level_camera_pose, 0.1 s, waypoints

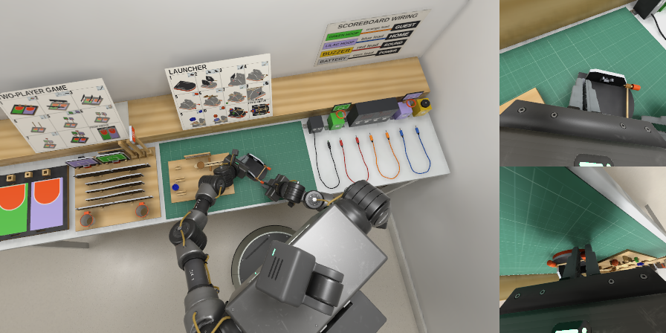R 67 1361 311, -51 79 34, -56 -1 -83, 11. L -25 1344 429, 41 69 59, 82 0 -57, 4. Base. Camera 1385, 0 96 28, 100 0 0
R517840328449579534444499417011 L494836357541569559582500443004 B500500500

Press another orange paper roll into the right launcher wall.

R515840329449578535444500417000 L494836357540569560583500444000
